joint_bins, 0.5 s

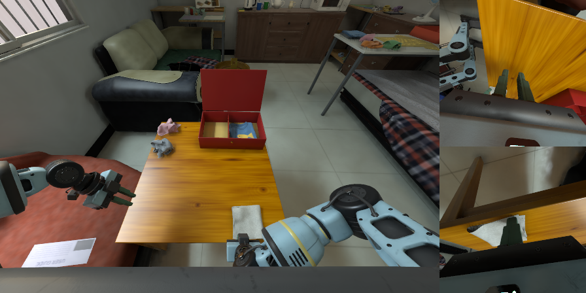R joints 86 19 -124 116 10 -87 122, 309 -80 557, 48 -1 -88, 1 100 0, 0. L joints 113 74 -113 110 102 -48 -66, 413 329 691, -1 -42 -91, 100 -1 0, 20. Torso joints 330. Base. Head 0 50. Camera 215 0 1227, 64 0 -77, 0 -100 0

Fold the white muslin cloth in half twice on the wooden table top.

127 124 131 124 131 128 126 0 128 128 128 128 128 128 128 46 128 128 128 128 128 128
